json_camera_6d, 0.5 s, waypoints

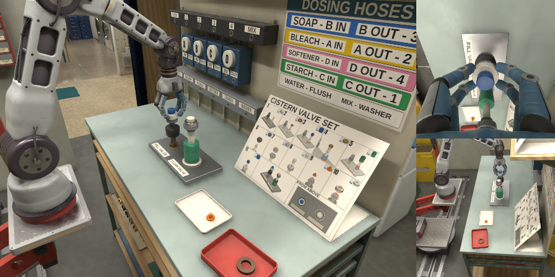R -143 -100 1100, 0 87 48, 83 -27 48, 35, tips 18 -25 147, 18 25 146, -18 26 146, -18 -26 147. Camera 621, 0 -87 -49
{"arm": {"position": [-0.143, -0.100, 1.100], "rotation": [-0.554, -0.404, 0.728, 0.833, -0.268, 0.485], "gripper": 0.035, "thumb": [0.018, -0.025, 0.147], "index": [0.018, 0.025, 0.146], "middle": [-0.018, 0.026, 0.146], "ring": [-0.018, -0.026, 0.147]}}

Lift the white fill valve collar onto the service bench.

{"arm": {"position": [-0.143, -0.100, 1.100], "rotation": [-0.989, -0.068, 0.129, 0.146, -0.482, 0.864], "gripper": 0.015, "thumb": [0.018, -0.013, 0.143], "index": [0.018, 0.008, 0.142], "middle": [-0.018, 0.010, 0.142], "ring": [-0.018, -0.008, 0.142]}}
